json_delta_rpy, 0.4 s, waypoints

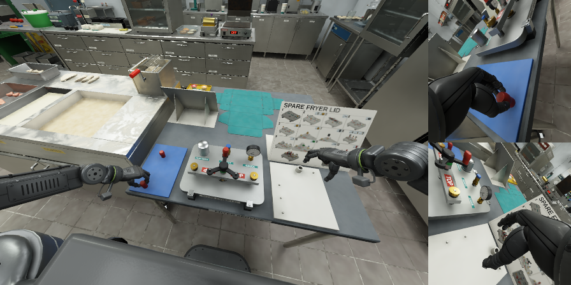R 442 -291 1001, 0 0 -100, 82 58 0, 70, tips 13 -2 105, 20 80 106, 5 81 105, -8 33 56, -18 33 50. L 341 369 850, 0 0 -100, -74 67 0, 18, tips 14 -24 104, 19 -54 106, 4 -54 105, -8 -34 50, -17 -34 46. Base. Camera 129 14 1436, 64 12 -76, 18 -98 0

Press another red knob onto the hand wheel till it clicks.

{"right": {"position": {"x": -0.2, "y": 0.0, "z": 0.1}, "thumb": {"thumb_x": 0.1, "thumb_y": 0.4, "thumb_z": 0.0}, "index": {"index_x": 0.0, "index_y": 0.2, "index_z": 0.0}, "middle": {"middle_x": 0.0, "middle_y": 0.2, "middle_z": 0.0}, "ring": {"ring_x": 0.0, "ring_y": -0.1, "ring_z": -0.1}, "little": {"little_x": 0.2, "little_y": 0.0, "little_z": 0.1}}, "left": {"position": {"x": 11.7, "y": -51.7, "z": 56.4}, "grip": 0.04, "thumb": {"thumb_x": 2.2, "thumb_y": -26.6, "thumb_z": -11.1}, "index": {"index_x": -2.1, "index_y": 15.7, "index_z": -5.4}, "middle": {"middle_x": 0.4, "middle_y": 14.0, "middle_z": -6.1}, "ring": {"ring_x": -0.5, "ring_y": -0.5, "ring_z": -2.6}, "little": {"little_x": 0.1, "little_y": 0.1, "little_z": -1.2}}}
